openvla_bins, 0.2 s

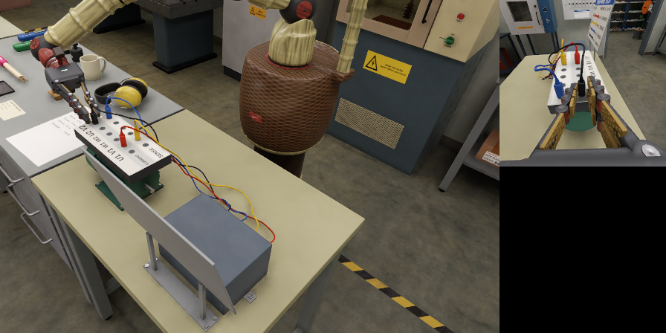R -447 -151 990, 61 73 -30, -73 39 -56, 19. Camera 757, 7 -76 -65

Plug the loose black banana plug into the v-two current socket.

119 114 130 128 127 128 52
